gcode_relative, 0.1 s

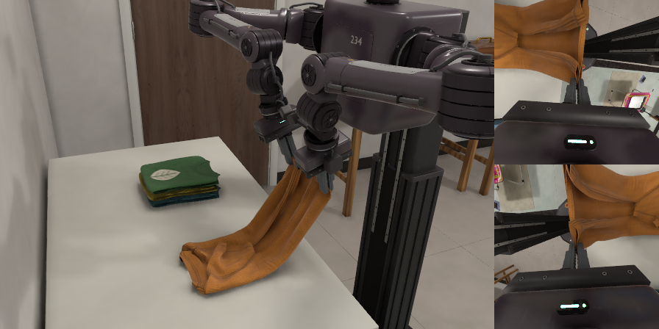R 250 -25 206, -30 18 -94, 95 0 -30, 4. L 248 126 205, -30 -17 -94, -95 -1 30, 3. Base. Camera 774 839 685, -38 -81 -44, -91 42 1

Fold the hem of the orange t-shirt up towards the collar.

T1 G91 G1 X7.3 Y0.1 Z-0.4 A-0.3 B0.6 C0.0 S1.2
T2 G91 G1 X7.2 Y0.0 Z0.5 A0.2 B0.4 C0.0 S1.6
